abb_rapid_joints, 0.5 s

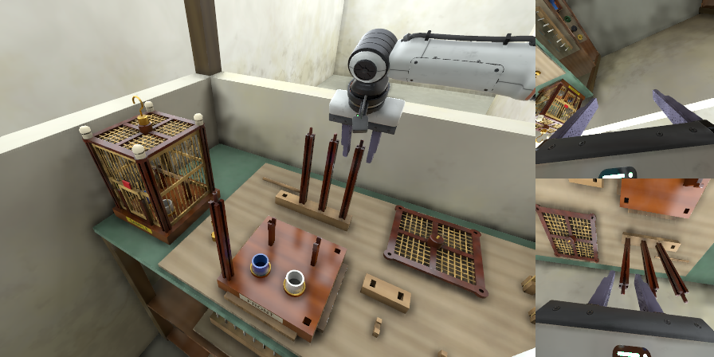R joints 120 60 -117 94 79 -87 86, 531 -457 270, 24 -35 -91, 82 57 0, 46. L joints 143 82 -90 129 101 -114 65, 340 383 430, 47 18 -87, -35 94 0, 128. Torso joints 406. Base. Head -25 37. Camera 149 -37 589, 72 -34 -60, -42 -91 0
T_ROB_R: MoveAbsJ [120.3,60.4,-117.3,94.4,79.4,-86.8,86.4], vmax, fine, tool0;
T_ROB_R: g_MoveTo 45.5;
T_ROB_L: MoveAbsJ [142.7,82.0,-89.8,129.5,101.4,-113.8,65.4], vmax, fine, tool0;
T_ROB_L: g_MoveTo 128.0;
Set_torso [405.8];
Set_base [0.0,0.0,0.0];
Set_head [-24.9,37.1];

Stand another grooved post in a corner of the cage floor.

T_ROB_R: MoveAbsJ [117.3,60.4,-120.4,92.2,77.7,-80.8,86.1], vmax, fine, tool0;
T_ROB_L: MoveAbsJ [142.7,82.1,-89.8,129.5,101.4,-113.9,65.4], vmax, fine, tool0;
